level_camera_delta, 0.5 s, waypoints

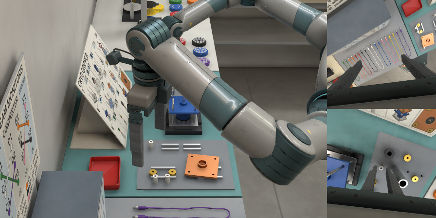R 37 1137 1736, 0 100 0, -16 0 99, 29. L -24 767 955, 0 100 0, 34 0 94, 128. Base. Camera 1979, 1 58 82, 100 -1 0

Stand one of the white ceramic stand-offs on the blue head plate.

R500530499 B500500500
